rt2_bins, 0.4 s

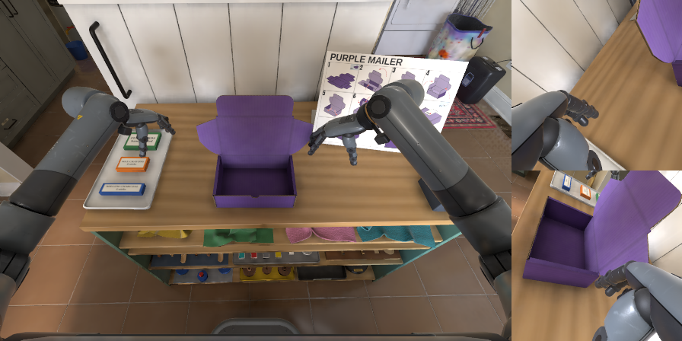R 559 -217 968, -8 -8 -99, 49 87 -11, 96, tips 17 -13 122, 29 106 123, 6 107 124, -18 107 121. L 634 307 948, -2 0 -100, -87 49 1, 96, tips 17 12 122, 29 -105 124, 6 -106 125, -18 -106 121. Base. Head 0 53. Camera 124 0 1465, 61 0 -80, 0 -100 0

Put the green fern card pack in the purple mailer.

0 128 128 128 128 128 128 0 128 128 128 128 128 128 128 128 128 128 128 128 164 169 121 129 127 181 0 128 128 128 128 128 128 128 128 128 128 128 128 128 128 128 128 128
